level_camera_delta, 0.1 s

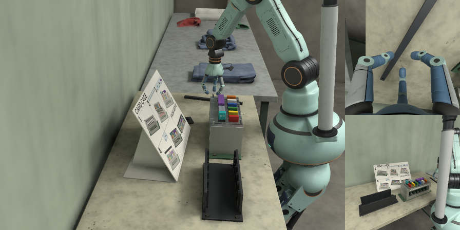R 211 750 1895, 0 100 -1, -27 0 -96, 43, tips 0 -30 147, 25 15 146, -25 15 147. Base. Camera 1668, 0 42 91, 100 -1 0

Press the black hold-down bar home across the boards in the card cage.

R500503500500500500501t500500500i500500500m500500500
